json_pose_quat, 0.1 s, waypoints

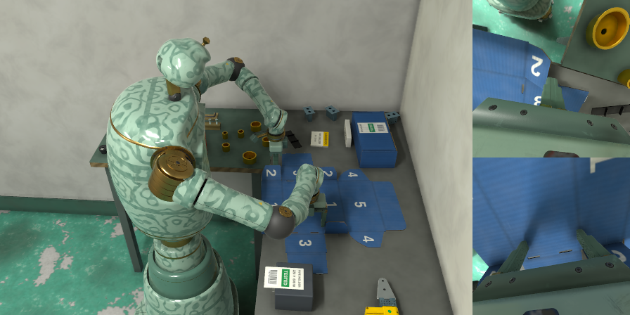R 467 -40 15, 0 0 -100, 100 -6 0, 96. L 383 265 51, 0 3 -100, 6 100 3, 0. Base. Camera 260 -1200 1222, -2 79 -61, 100 -2 -5
{"right": {"position": [0.467, -0.040, 0.015], "rotation": [0.002, 0.728, 0.686, -0.001], "gripper": 0.096}, "left": {"position": [0.383, 0.265, 0.051], "rotation": [0.001, -0.032, -0.999, -0.015], "gripper": 0.000}, "base": [0.000, 0.000, 0.000]}

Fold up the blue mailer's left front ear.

{"right": {"position": [0.465, -0.041, 0.001], "rotation": [0.000, 0.730, 0.684, -0.004]}, "left": {"position": [0.385, 0.235, 0.063], "rotation": [0.002, -0.038, -0.999, -0.007]}}
